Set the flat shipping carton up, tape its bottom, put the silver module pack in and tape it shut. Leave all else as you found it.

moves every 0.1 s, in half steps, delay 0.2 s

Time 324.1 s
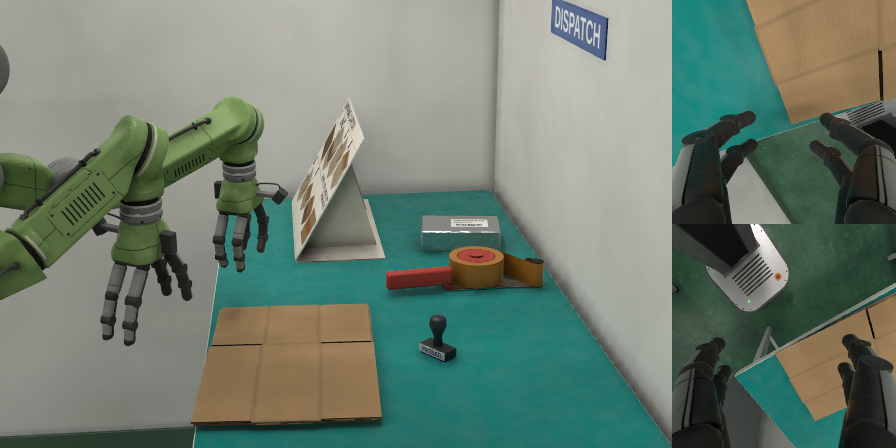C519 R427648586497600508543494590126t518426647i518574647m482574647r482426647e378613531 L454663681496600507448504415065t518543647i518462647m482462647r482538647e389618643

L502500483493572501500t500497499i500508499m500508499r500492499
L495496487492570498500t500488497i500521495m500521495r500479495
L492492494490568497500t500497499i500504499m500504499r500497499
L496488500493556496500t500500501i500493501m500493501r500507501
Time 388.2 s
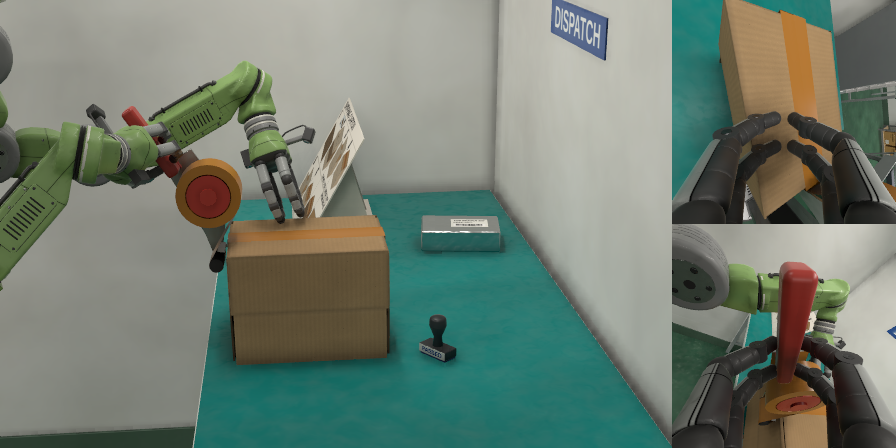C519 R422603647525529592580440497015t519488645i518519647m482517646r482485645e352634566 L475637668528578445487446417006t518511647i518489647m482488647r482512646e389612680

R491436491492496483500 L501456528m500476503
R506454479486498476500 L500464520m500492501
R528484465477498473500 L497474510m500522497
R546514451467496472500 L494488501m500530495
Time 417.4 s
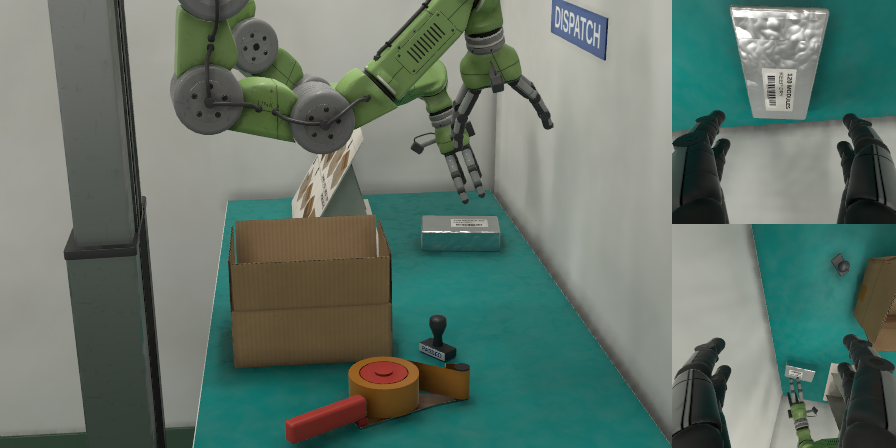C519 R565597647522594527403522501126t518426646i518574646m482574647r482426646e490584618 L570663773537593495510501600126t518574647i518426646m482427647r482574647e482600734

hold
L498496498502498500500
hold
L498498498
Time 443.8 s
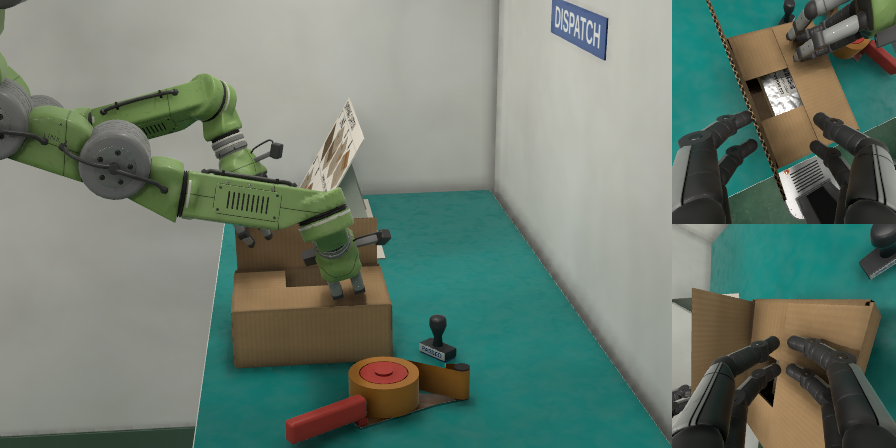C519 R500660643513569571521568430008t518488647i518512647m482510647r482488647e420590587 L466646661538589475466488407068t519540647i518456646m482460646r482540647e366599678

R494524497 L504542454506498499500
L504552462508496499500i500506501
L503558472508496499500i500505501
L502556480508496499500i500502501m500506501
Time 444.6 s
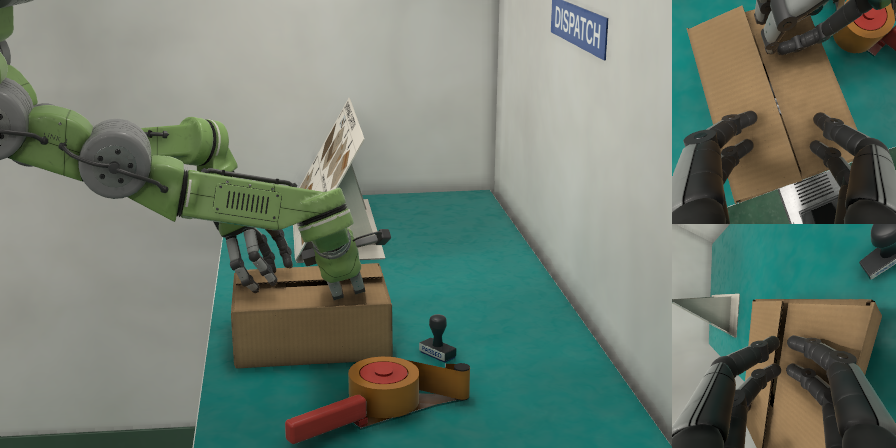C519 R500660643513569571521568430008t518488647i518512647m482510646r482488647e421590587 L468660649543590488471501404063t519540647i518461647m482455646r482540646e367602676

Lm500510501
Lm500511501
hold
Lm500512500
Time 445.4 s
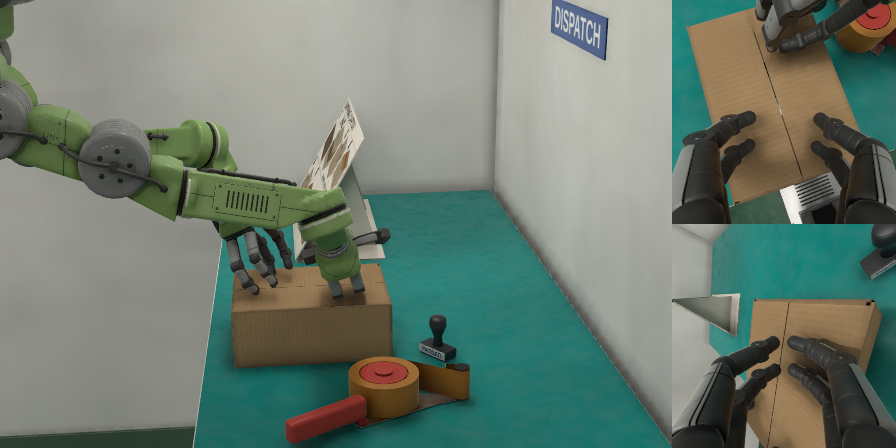C519 R500659642513569571521569430008t518488647i518512647m482515648r482488647e420590587 L468660649543590488472501404063t519540647i518461647m482458647r482541646e367602676

R499446466m500516501 Lm500512499
R500456476m500490499 Lm500512499r500498501
R501476488m500476497
R500492496m500475496 L498518502
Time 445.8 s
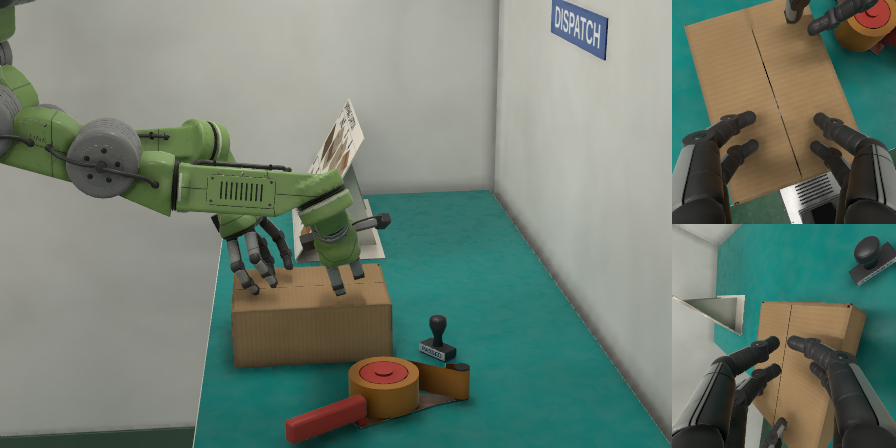C519 R499649635513568572521569431008t518488647i518512647m482537651r482488647e417588584 L468660649542590488471501404063t519540647i518461647m482464646r482539646e367602676

Rm500483496 Lm500505500
Lr500500502
Lm500503501
Lm500502501
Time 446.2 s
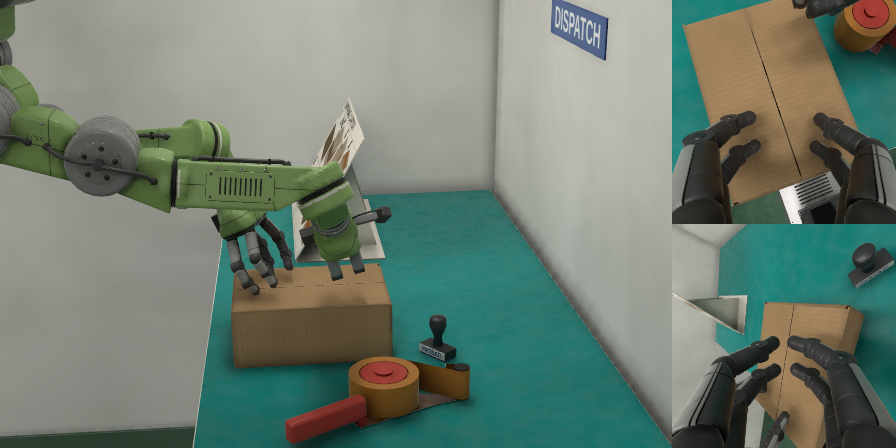C519 R499648635513568572522569431008t518488647i518512647m482512647r482488647e417588584 L468660649542590487471500404063t519540647i518461647m482464646r482540646e367602676

Lm500501501
R502502498
Lm500500501
Lm500499501r500501501
hold
Lm500498501
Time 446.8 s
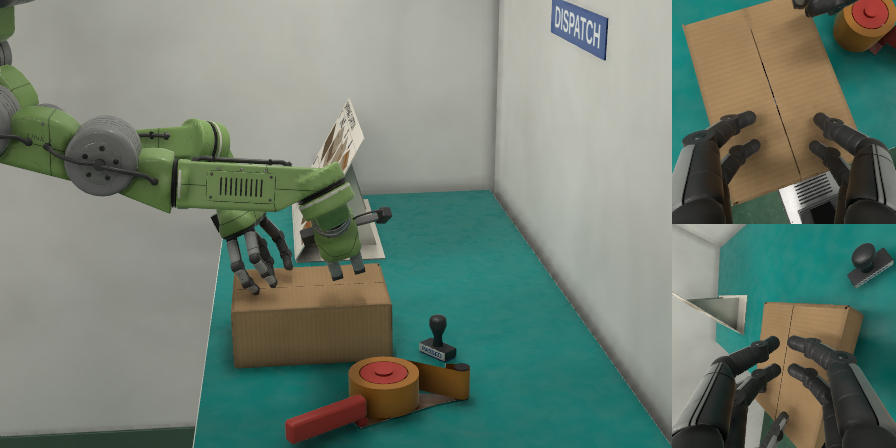C519 R500648635513568572522569431008t518488647i518512647m482512646r482488647e417588583 L468660649542590488471500404063t519540647i518461647m482464646r482539647e367602676

Lm500497501r500502501
R498502504 L495520506m500496501 B501498501
R495502506 L493520509500500500500m500495501 B502494503
R493500507500502500500 L493520513 B503491504
R493500507 L490520515500502500500m500493501r500502501 B503489505
R493500509500502500500 L490520517m500492501r500502501 B504488505
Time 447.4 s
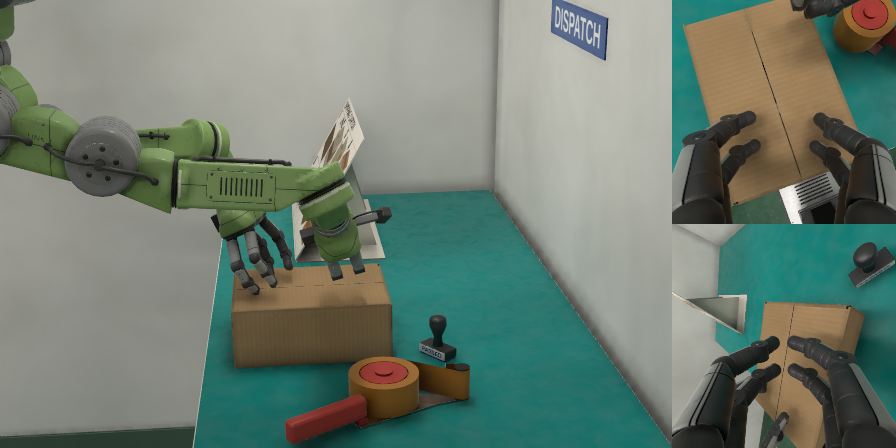C519 R499648635513569572522569431008t518488647i518512647m482512646r482488647e417588582 L468660649542590487472500404063t519540647i518461647m482464646r482540647e367602675

R491502511 L490520517m500492501 B504488506
R493502511500502500500 L490520517502502500500m500491501r500503501 B504489505
R495500511500502500500 L492520515r500504501 B503491504
L495518511m500491501 B502494503
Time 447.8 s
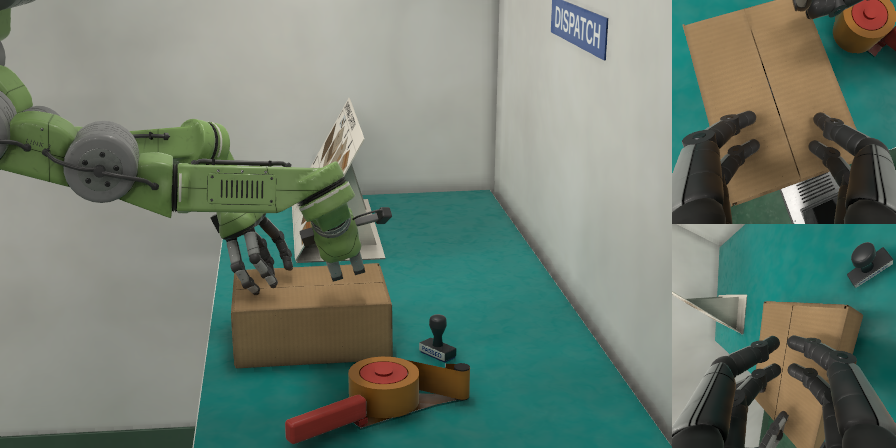C519 R500648635513568572522569431008t518488647i518512647m482512646r482488647e417589579 L468660649542590487472500404063t519540647i518461647m482463646r482538646e366602671

Lm500491501r500505502
R500500504 Lm500490501
Lr500506502
hold
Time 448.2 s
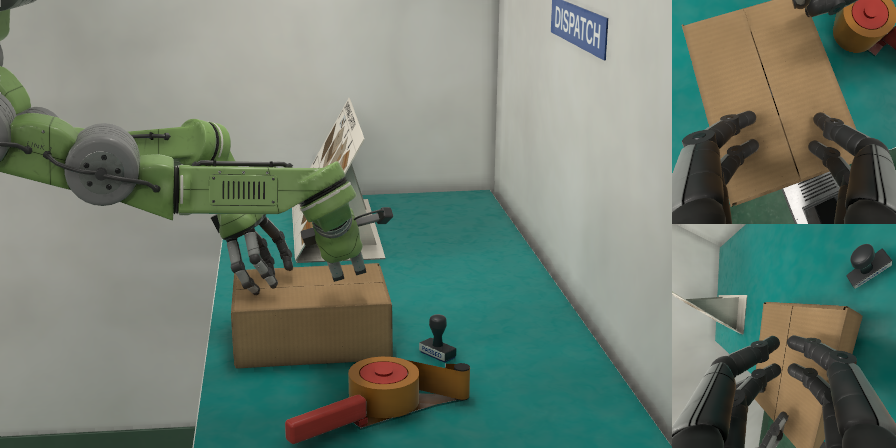C519 R500648635513568572522569431008t518488647i518512647m482512646r482488647e418589578 L468660648542590488472500404063t519540647i518461647m482461646r482538646e366602670

Lm500491501
Lr500505501
hold
L498520504r500506501
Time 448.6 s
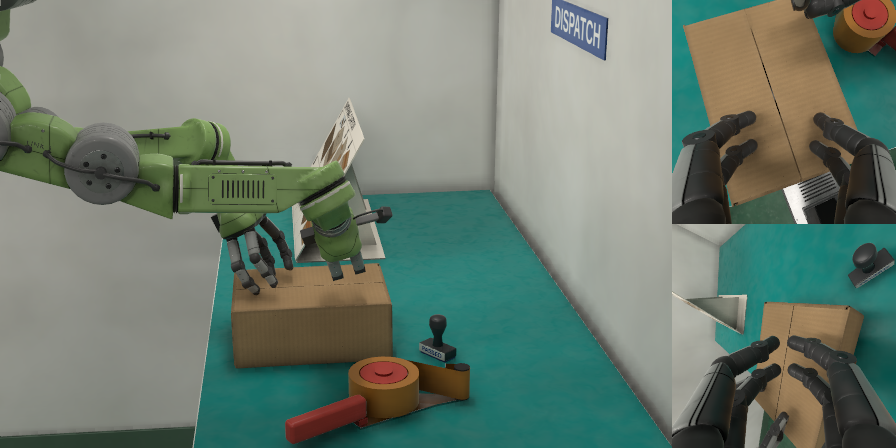C519 R500648635513569572522569431008t518488647i518512647m482512646r482488647e418589579 L468660649542590487472500404063t519540647i518461647m482460646r482539647e366602670

hold
Lm500491501
R500500500500498500500t500498500i500502500m500502500r500498500 L500500500500500500500
R500502498495490493500t500492500i500508500m500508500r500492500 L500502500
R500502496492480485500t500487500i500513500m500513500r500487500 L500508502
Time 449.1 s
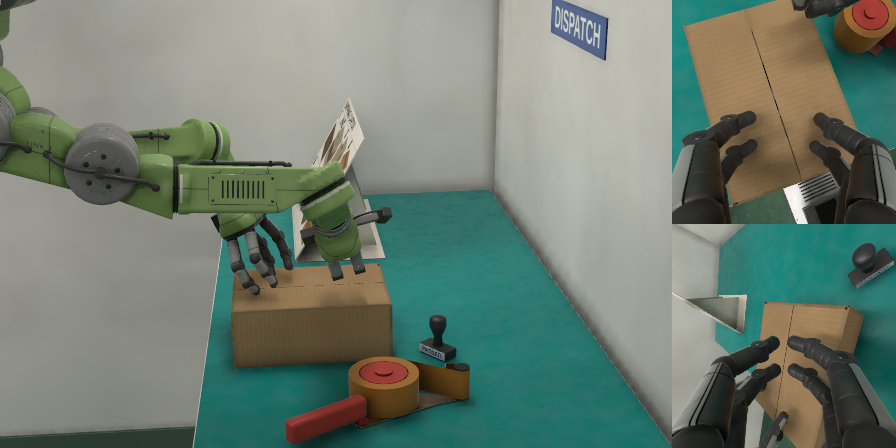C519 R500648635512568572522569431008t518488647i518512647m482512646r482488647e418589578 L468659649542590487472500404063t519540647i518461647m482458647r482541647e366602670

R499504490487466474500t500484500i500517500m500517500r500483500 L498514502m500497501
R500504484482454466500t500484499i500517500m500517500r500482499 L498516502m500498501
R499506476479446461500 L498518502m500499501r500502500
R500508468479442459500t500494500m500507500r500493500 L498520502
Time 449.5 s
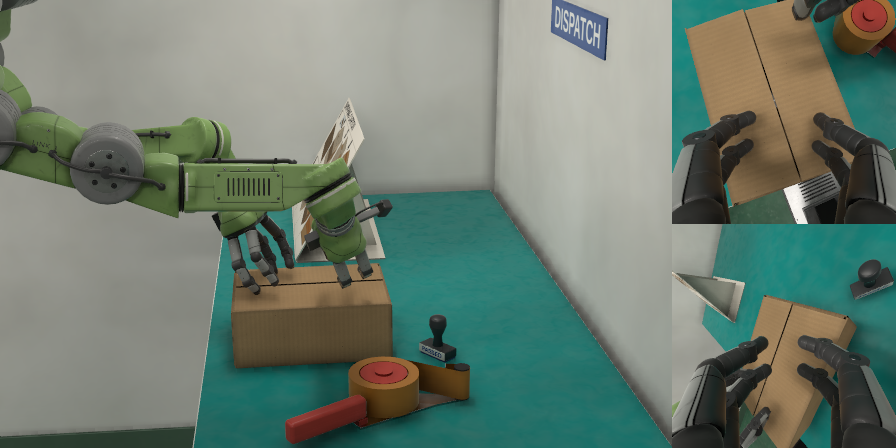C519 R500649633508573568550556434043t518470647i518529647m482529647r482471647e420589579 L468659649542590488472500404063t519540647i518461647m482455647r482542647e366602670

R499508462479438457500 Lm500501500r500501500
R499508458481436457500
R498510453483436460500 Lm500502500r500499500
R498508449483436460500 Lm500503500
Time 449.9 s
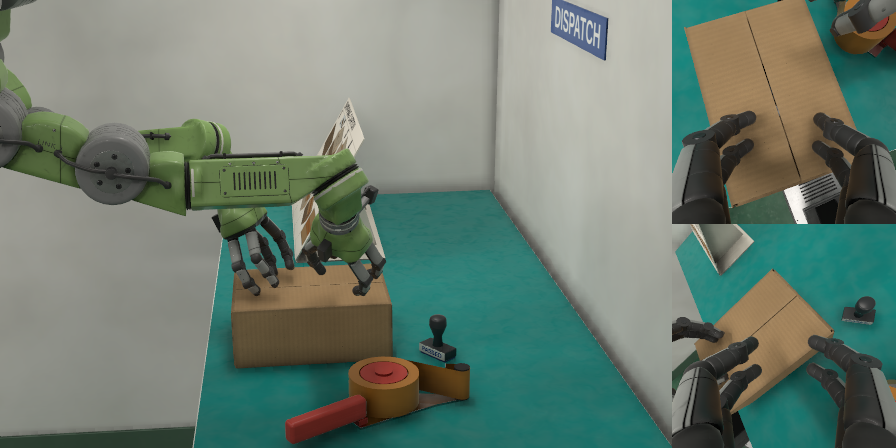C519 R499651623504581558592520465055t518464647i518535647m482535647r482464647e421590578 L468660649543590488472500404063t519540647i518461647m482455647r482543646e366602670

R497508445483436458500 Lm500504500
R497510445483434460500 Lm500505501r500498501
R495512445483434460500 Lm500506501r500497501
R495512443483434460500 Lm500507501
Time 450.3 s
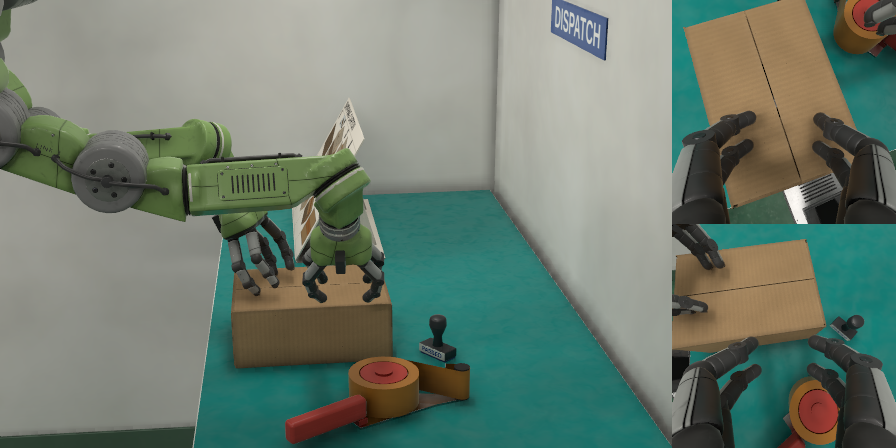C519 R499653613504586550599492506055t518464647i518535647m482535647r482464647e420592575 L468660649542590488472500404063t519540647i518461647m482455646r482543646e366602670

R493512443483432462500 Lr500496501
R495512441483432462500 Lm500508500
R495514443482434464500 Lm500509500r500495501
R495514443480432463500 Lm500510500
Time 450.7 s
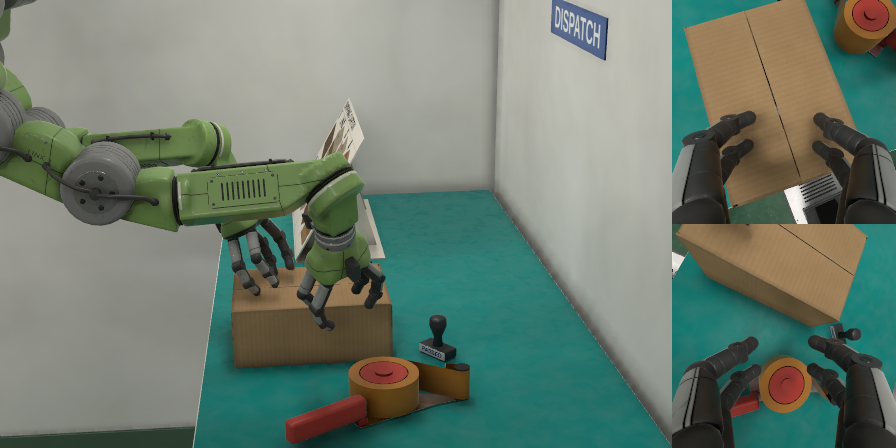C519 R498656600507590542577468555055t518464647i518535647m482535647r482464647e417596573 L468660649543590488472500404063t519540647i518461647m482456647r482543646e366602670

R493516445480432463500 Lm500510500r500494501
R491516446480434463500 Lm500511500
R492516449478434465500 Lm500511500r500493501
R492518451476434465500 Lm500511500r500493501
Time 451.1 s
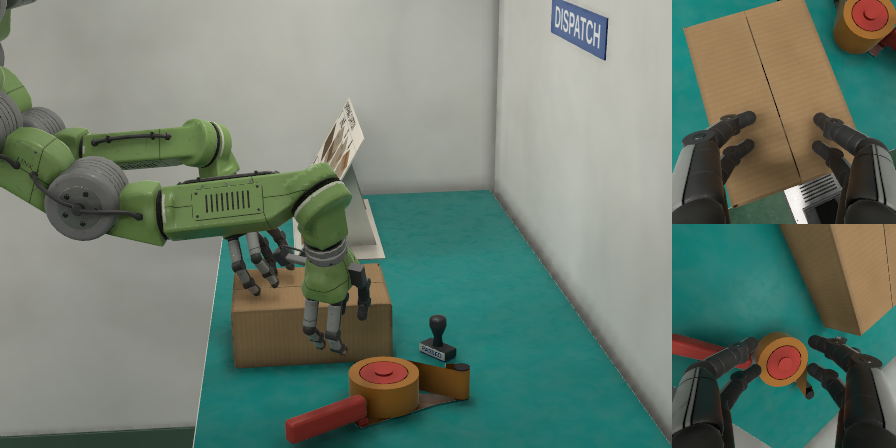C519 R497659587514593534530463588055t518464647i518535647m482535647r482464647e411600570 L468660648542590487471500404063t519540647i518461647m482458646r482543646e366602670

R492518455476436467500 Lr500493501
R491518459474440468500 Lr500492501
R493518463473442470500
R490518467475446473500 Lr500492500
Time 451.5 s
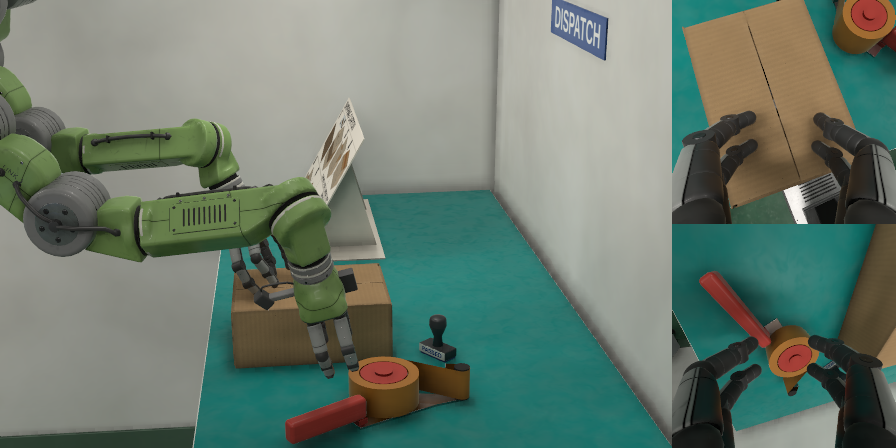C519 R495663577523594526477479595055t518464647i518535647m482535647r482464647e405605569 L468660648542590487471500404063t519540647i518461647m482461647r482542647e366602670

R493512473481458477500 Lr500492500
R494510483486472484500 Lm500506500
R499506492493486493500 Lr500491500
Lm500505500
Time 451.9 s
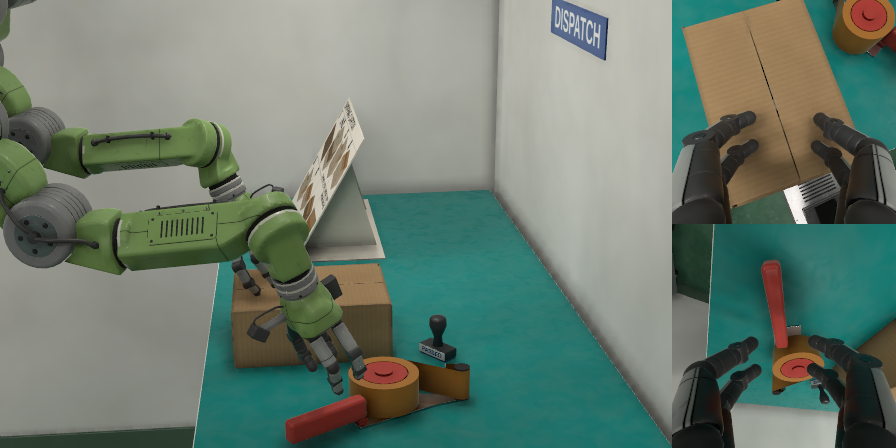C519 R494666570531593521446499584055t518464647i518535647m482535647r482464647e399608569 L468660648542590487471500404063t519540647i518461647m482462646r482541647e366602670

hold
Lm500504501
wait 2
Lm500503500r500491499
R502498502
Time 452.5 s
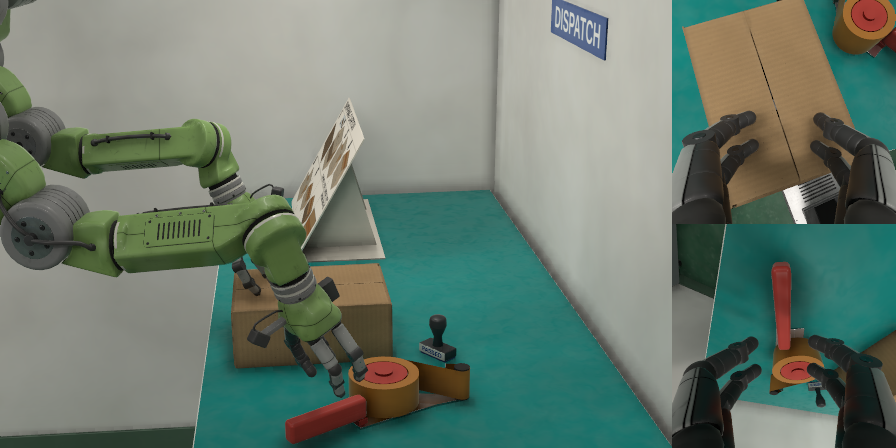C519 R494666570531593521445499583055t518464647i518535647m482535647r482464647e399608569 L468660648543590487472500404063t519540647i518461647m482462647r482540647e366602670

Lm500502500
Lr500494500
R500500502 Lm500501501r500495500
hold
R498506502 Lr500496501
R496514500 Lm500500501r500497501
R500530502
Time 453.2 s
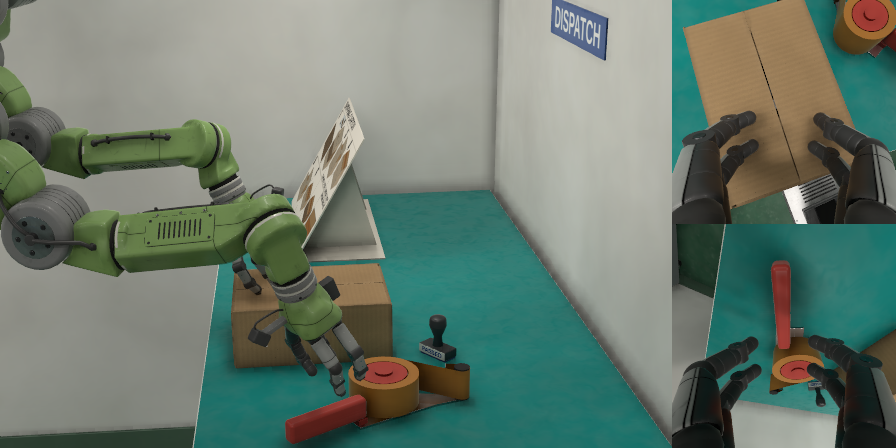C519 R494666570531593521445499583055t518464647i518535647m482535647r482464647e399608569 L468660648543590488472500404063t519540647i518461647m482462646r482537646e366602670

R507550507 Lm500500501r500498501
R511562509 Lm500499501r500499501
R513562510
R509548507t500506500i500494500m500494500r500506500 Lr500500501
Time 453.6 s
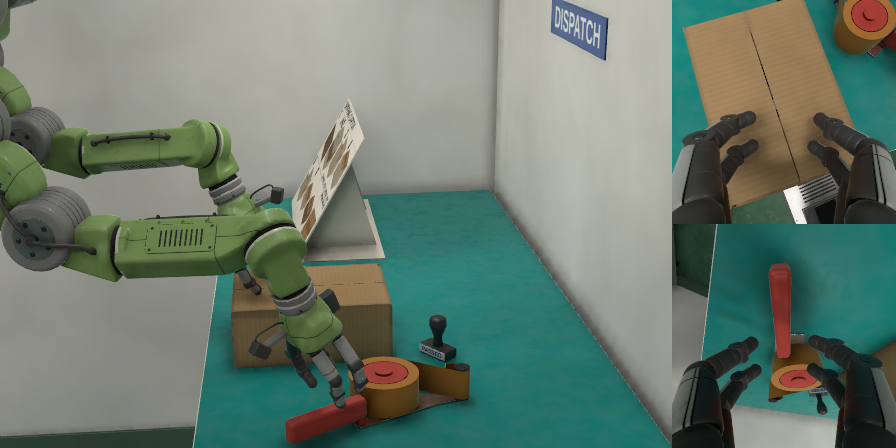C519 R495674571530593521445499583055t518464647i518535647m482535647r482464647e400609569 L468660648543590487472500404063t519540647i518461647m482462646r482537646e366602670

R505526505t500512500i500489500m500489500r500512500 Lm500498501
R502508502t500512500i500488500m500488500r500512500 Lr500501501
R500502502t500513500i500488500m500488500r500513500 Lr500502501
Rt500513500i500488500m500488500r500513500 Lm500497502
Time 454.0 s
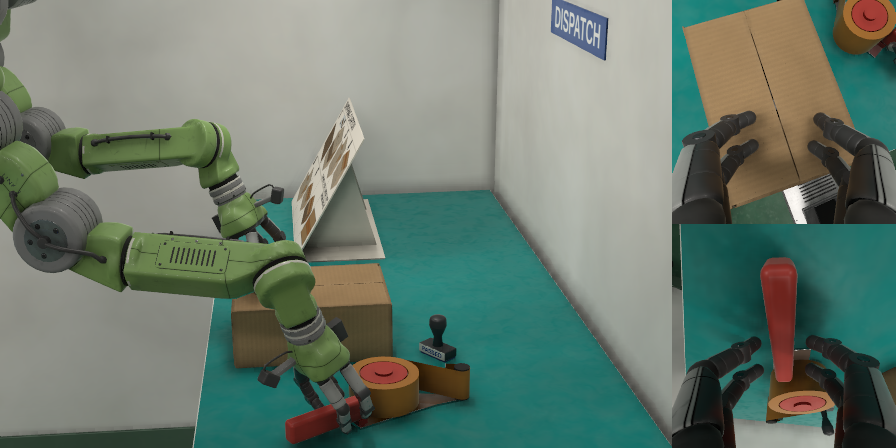C519 R497683572531593521445499583040t518472647i518528647m482528647r482472647e403609569 L468660648542590487472500404063t519540647i518461647m482462646r482537647e366602670

Rt500511500i500488500m500488500r500512500 Lr500503501
Rt500507497i500491497m500491497r500510496 Lm500496501
Rt500516491i500477488m500477488r500523488 Lr500504501
R500500502t500525485i500465478m500465478r500535478 Lm500495501
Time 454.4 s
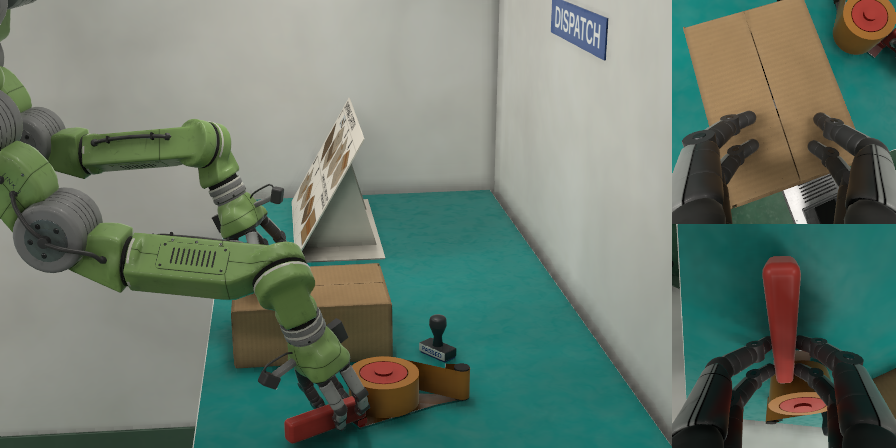C519 R496683572531593521445500583018t518483648i518517648m482517647r482483648e403609569 L468660648543590488472500404063t519540647i518461647m482462647r482537647e366602670

Rt500526485i500464478m500465478r500536478
R500488500i500464477m500464478r500536477 Lm500494501r500505501
R500472500i500463478
R500452500500498498500 Lm500493501r500506500
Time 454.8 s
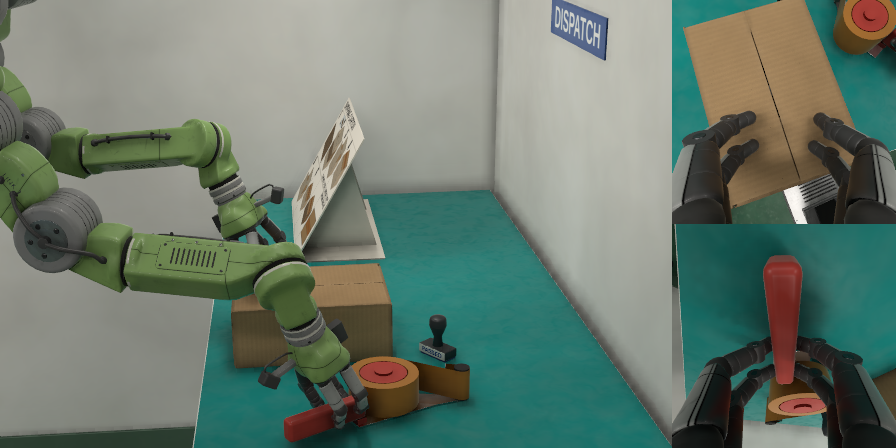C519 R496683572531593521445499583015t518485646i518516646m482516646r482485646e402609569 L468660648542590488472500404063t519540647i518461647m482462647r482538647e366602670

R502432502m500463477
R502424502 Lm500492501r500507500
R502436500 L496516503r500507501
R500460500 Lm500491501r500508501
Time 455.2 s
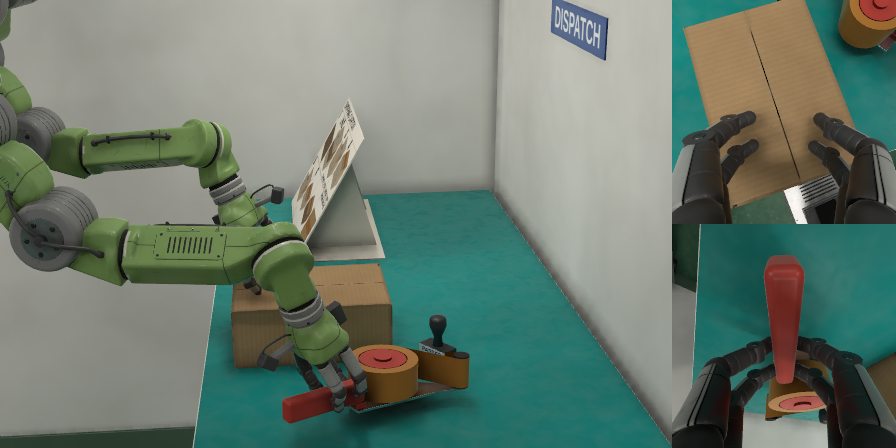C519 R496672572531593520444500583015t518485645i518516645m482516646r482485646e401608569 L468660648543590488472500404063t519540647i518461647m482462646r482538646e366602670

hold
R500494502 Lm500490501
Lr500508501
Lm500489501
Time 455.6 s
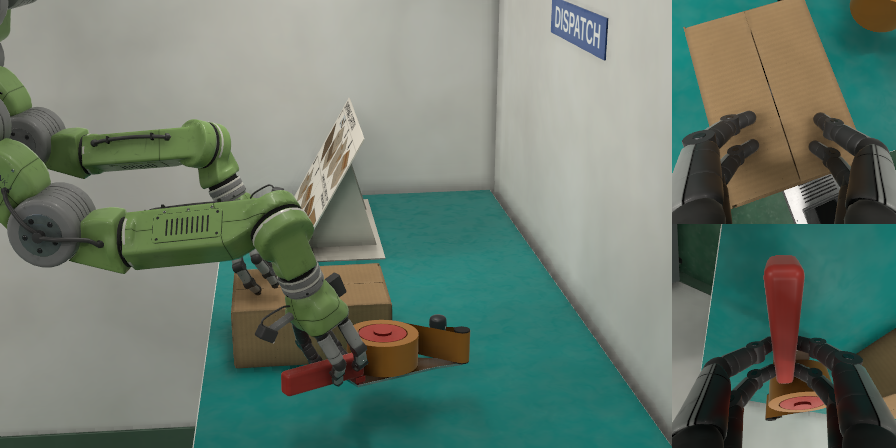C519 R496666572531593520444500583015t518485645i518516645m482516646r482485646e401607569 L468660648543590488472500404063t519540647i518461647m482462646r482538646e366602670

R501496504 L495516505r500509501 B500501499
R503496506502498498500 L493516507500498500500m500489501 B501503495
R507496511502496498500 L491516509500496500500m500489501 B501506489
R508498515502494498500 L489516511500494502500m500489501r500509501 B501508486
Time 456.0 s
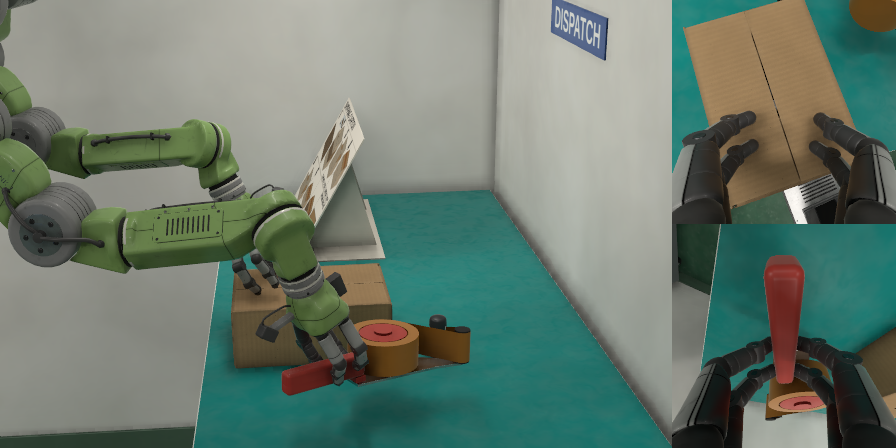C519 R497665572530593521444500583015t518485645i518516645m482516646r482485646e401607569 L468660648543590488472501404063t519540647i518461647m482461647r482539646e366602670

R508496515 L489516513498494502500 B501509486
R505496511502496498500 Lr500509501 B501507489
R501496506 L491516507500498500500 B501504494
Lr500506501
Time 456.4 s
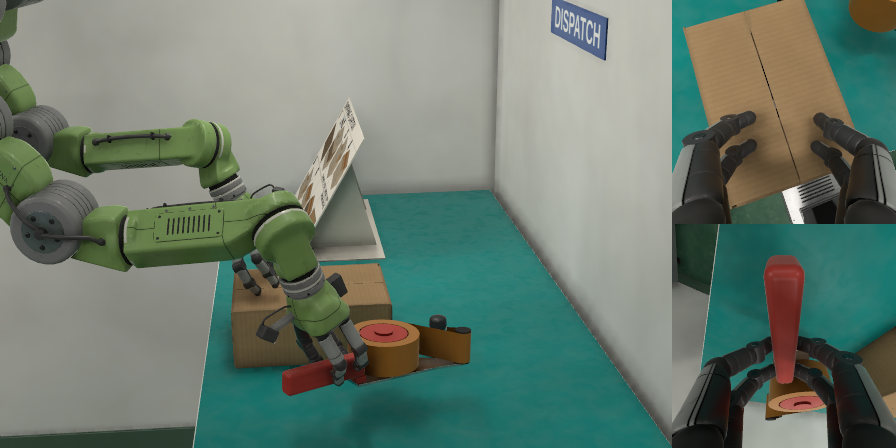C519 R497665572530593521444500583015t518485645i518516645m482516646r482485646e401607571 L469660648543590487472500404063t519540647i518461647m482460647r482542647e367602673

Lr500505501
Lr500504501
Lm500491500r500504501
L496518506r500504501
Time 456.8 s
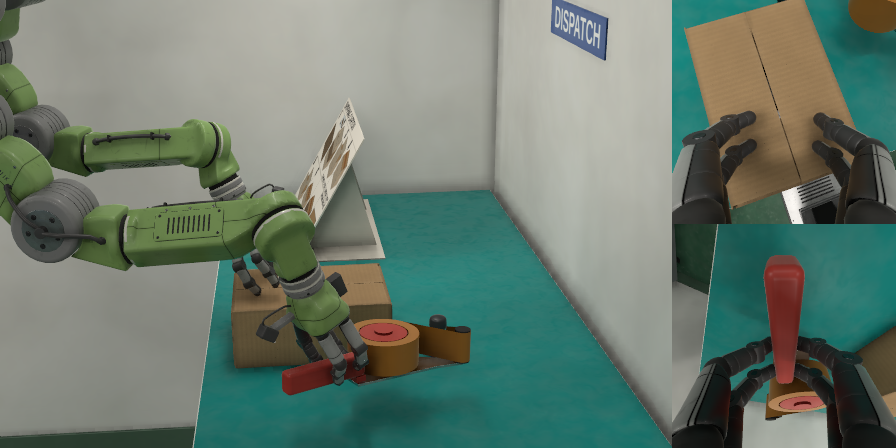C519 R497666572530593521444499583015t518485645i518516645m482516646r482485646e401607571 L469660648543589488472500404063t519540647i518461647m482459647r482542647e367602674

hold
Lm500493500
Lm500494501r500503501
hold
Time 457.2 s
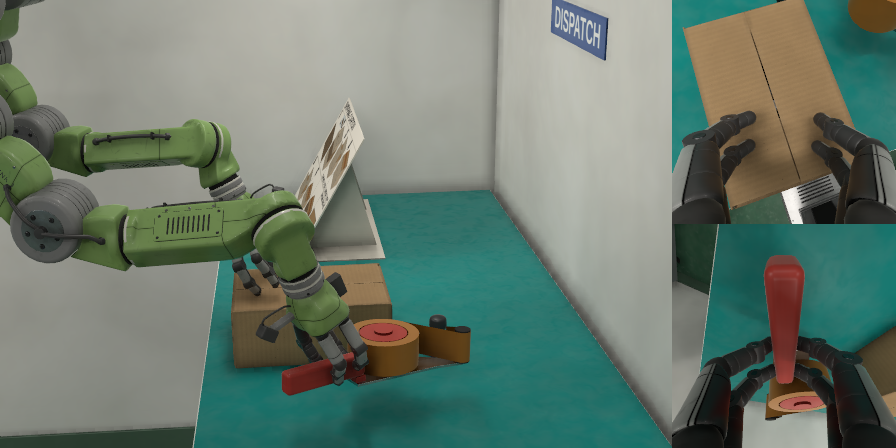C519 R497665572531593521444499583015t518485645i518516645m482516646r482485646e401607571 L469660648543589487472500404063t519540647i518461647m482458646r482542647e367602673

L500500502500500500500m500495501r500502500
R502492506504504500500
R503484514510508501500 L500506502r500502500
R508474529518516503500 L496512502m500498500r500501500
R511466541523524508500 L496514502m500499500r500500501
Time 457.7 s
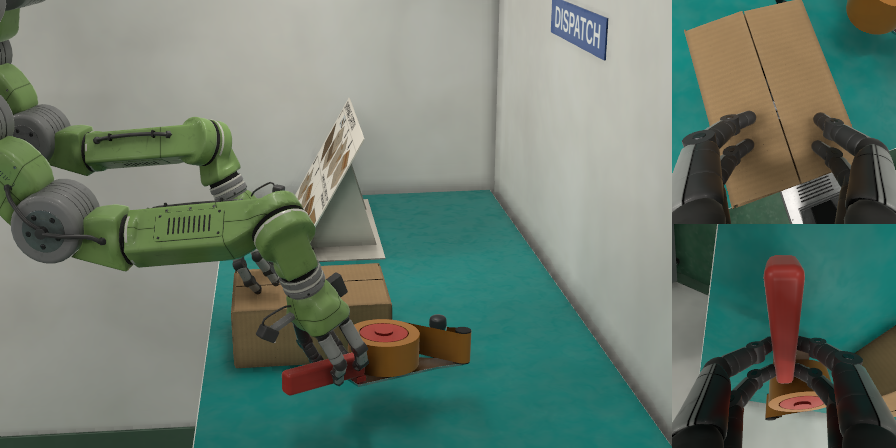C519 R497665573530593522446498584015t518485645i518516645m482516646r482485646e402606571 L469659648542590487472500404063t519540647i518461647m482456647r482543647e367602673

R518454556533534513500 L496518504m500500501r500500501
R525440572543544519500t500524487i500463477m500463476 L498518504m500501501r500500501
R528432584548548526500 L498516504m500502500r500499500
R531428591550550530500 Lm500503500
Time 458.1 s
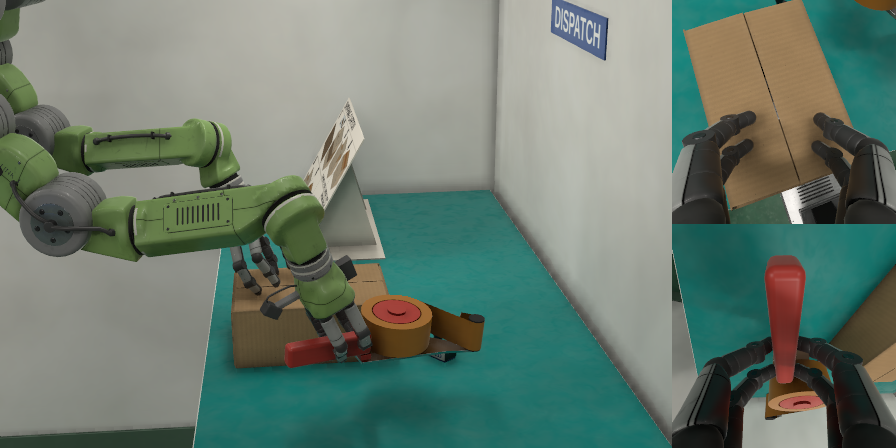C519 R500657584528590533466477591015t518485645i518516645m482516646r482485646e407603572 L469660648543589487471500404063t519540647i518461647m482456647r482542647e367602673

R531426591552550534500 Lr500498500
R531426591551548538500 Lm500504501
R531426591549544542500 Lm500505501r500497501
R531424591547542544500 Lr500496501
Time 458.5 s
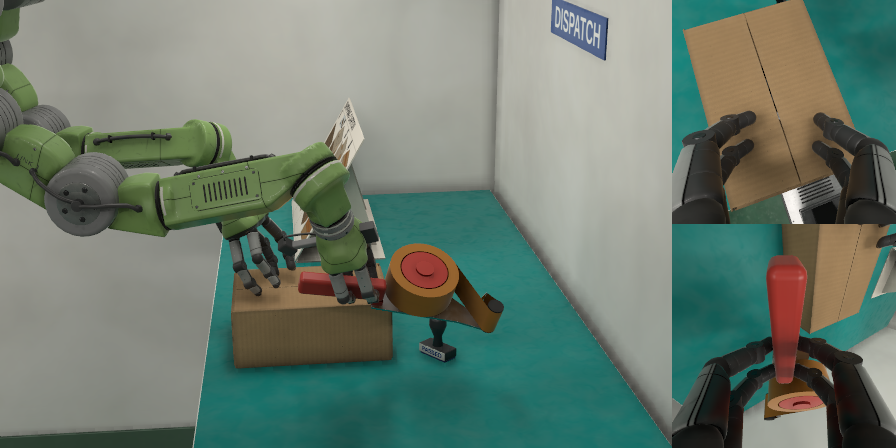C519 R507642603524581554510442581015t518485645i518516645m482516646r482484646e416595573 L469660648543589487471500404063t519540647i518461647m482456646r482543646e367602673

R531426591546540548500 L496516502m500506501r500495501
R531426591546538552500
R533426591544536554500 Lm500507501r500494501
R533428591542534555500 Lm500508501
